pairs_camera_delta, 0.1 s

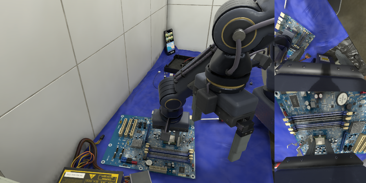R 115 155 698, 11 67 73, -97 -8 21, 31. L 160 87 420, 6 83 56, 35 51 -79, 110. Camera 546, -5 -83 -56

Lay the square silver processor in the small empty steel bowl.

R: position x=+0 y=-3 z=-2 rotation rx=+0.0 ry=+0.1 rz=-0.1 grip=-5 | L: position x=+0 y=+0 z=+0 rotation rx=+0.0 ry=+0.0 rz=+0.1
